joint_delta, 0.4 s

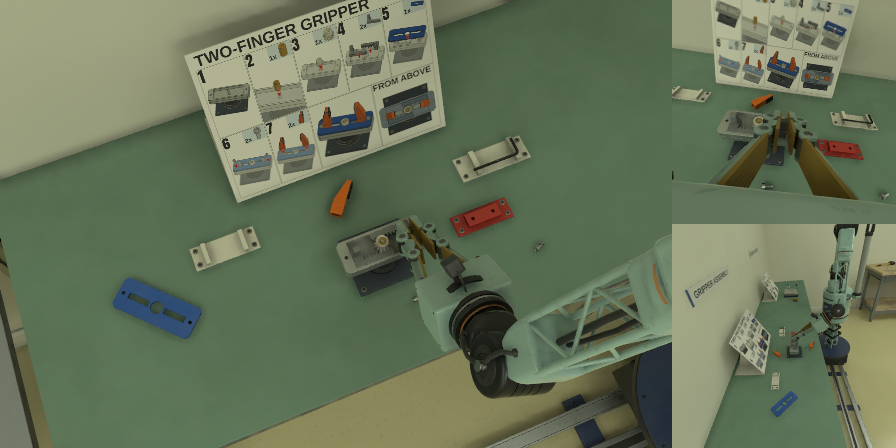R joints -40 50 110 -89 53 -24, 813 300 101, 66 -49 -57, -60 -80 0, 11. Torso joints 164. Base. Camera 680 740 1244, 20 -31 -93, -85 -52 -1

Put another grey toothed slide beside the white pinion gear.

R500500500499501502510 B500500500
